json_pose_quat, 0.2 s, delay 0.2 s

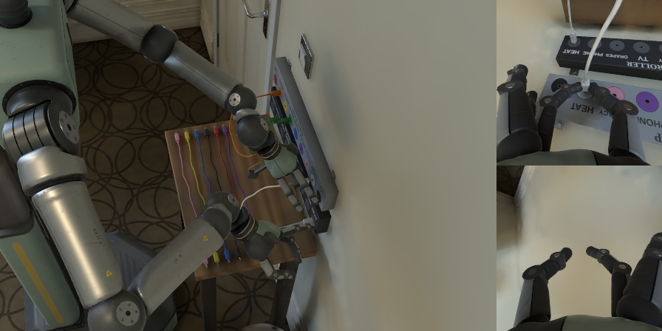R 541 -407 269, 63 -42 -65, 63 76 13, 22, tips 0 -21 145, 23 103 129, 0 19 147, -23 102 129. L 645 -164 231, 57 -23 -79, 16 97 -17, 6, tips 0 22 144, 23 -83 143, 0 -1 145, -23 -78 145. Base. Camera 241 -971 1551, 17 55 -82, 97 -24 4
{"right": {"position": [0.541, -0.407, 0.269], "rotation": [0.410, 0.333, 0.845, -0.087], "gripper": 0.022, "thumb": [0.000, -0.021, 0.145], "index": [0.023, 0.103, 0.129], "middle": [0.000, 0.019, 0.147], "ring": [-0.023, 0.102, 0.129]}, "left": {"position": [0.645, -0.164, 0.231], "rotation": [0.305, 0.049, 0.945, -0.106], "gripper": 0.006, "thumb": [0.000, 0.022, 0.144], "index": [0.023, -0.083, 0.143], "middle": [0.000, -0.001, 0.145], "ring": [-0.023, -0.078, 0.145]}, "base": [0.000, 0.000, 0.000]}

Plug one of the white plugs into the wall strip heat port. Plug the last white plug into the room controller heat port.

{"right": {"position": [0.540, -0.407, 0.270], "rotation": [0.410, 0.333, 0.845, -0.086], "index": [0.023, 0.102, 0.130]}, "left": {"position": [0.660, -0.163, 0.232], "gripper": 0.000, "thumb": [0.000, -0.010, 0.127], "middle": [0.000, 0.041, 0.108]}}
